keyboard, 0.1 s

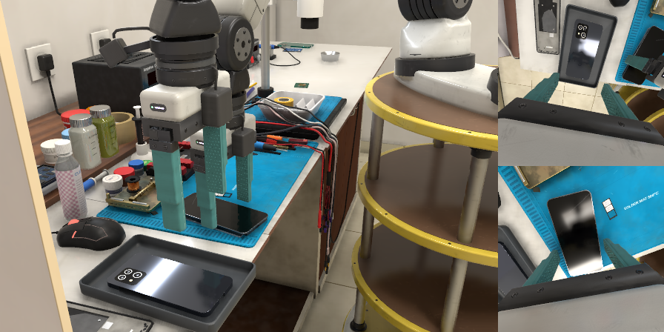R -42 377 681, 0 100 1, 54 -1 84, 89. L -66 268 500, 1 100 0, 42 0 91, 86. Camera 1186, -1 41 91, 100 2 0

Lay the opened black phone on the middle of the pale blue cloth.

R> d2 r18 w1
